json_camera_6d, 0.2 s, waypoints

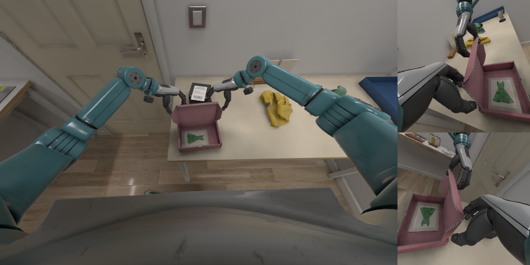R 84 -126 611, -13 67 73, -88 -41 23, 51, tips 15 14 124, 21 80 125, 4 80 125. L -97 -107 600, 17 64 75, -75 57 -32, 50, tips 15 -14 124, 21 -79 126, 4 -80 126. Base. Camera 626, 0 -50 -86
{"right": {"position": [0.084, -0.126, 0.611], "rotation": [-0.454, 0.612, -0.648, -0.882, -0.415, 0.226], "gripper": 0.051, "thumb": [0.015, 0.014, 0.124], "index": [0.021, 0.080, 0.125], "middle": [0.004, 0.080, 0.125]}, "left": {"position": [-0.097, -0.107, 0.600], "rotation": [0.633, 0.507, -0.585, -0.754, 0.574, -0.319], "gripper": 0.050, "thumb": [0.015, -0.014, 0.124], "index": [0.021, -0.079, 0.126], "middle": [0.004, -0.080, 0.126]}, "base": [0.000, 0.000, 0.000]}

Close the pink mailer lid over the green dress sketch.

{"right": {"position": [0.076, -0.122, 0.608], "rotation": [-0.495, 0.583, -0.644, -0.856, -0.456, 0.246], "gripper": 0.051, "thumb": [0.015, 0.014, 0.124], "index": [0.021, 0.080, 0.125], "middle": [0.004, 0.080, 0.125]}, "left": {"position": [-0.090, -0.104, 0.599], "rotation": [0.660, 0.472, -0.585, -0.725, 0.605, -0.329], "gripper": 0.050, "thumb": [0.015, -0.014, 0.124], "index": [0.021, -0.079, 0.126], "middle": [0.004, -0.080, 0.126]}, "base": [0.000, 0.000, 0.000]}
